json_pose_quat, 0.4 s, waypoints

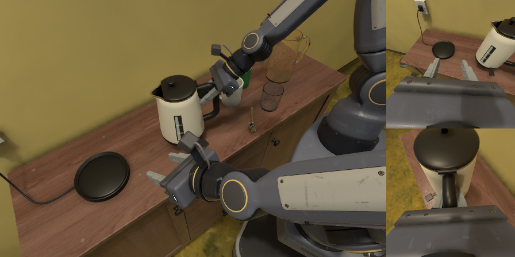R 496 -1 988, 52 50 -70, 69 -72 -1, 24. L 416 297 1066, 85 -7 -52, -15 -98 -11, 55. Camera 211 463 1498, 37 -52 -77, -85 -53 -5
{"right": {"position": [0.496, -0.001, 0.988], "rotation": [0.148, -0.856, -0.340, -0.360], "gripper": 0.024}, "left": {"position": [0.416, 0.297, 1.066], "rotation": [0.011, -0.868, 0.091, -0.488], "gripper": 0.055}}

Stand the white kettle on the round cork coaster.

{"right": {"position": [0.493, -0.007, 0.967], "rotation": [0.153, -0.853, -0.334, -0.370], "gripper": 0.000}, "left": {"position": [0.421, 0.259, 1.031], "rotation": [0.002, -0.893, 0.063, -0.445]}}
